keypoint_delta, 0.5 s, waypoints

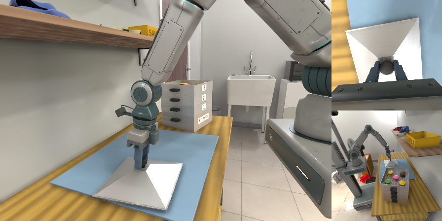R -90 303 510, -15 99 5, 34 0 94, 33. Camera 382, -1 27 96, 100 4 0

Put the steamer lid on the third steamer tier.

R514425537510501532489501472
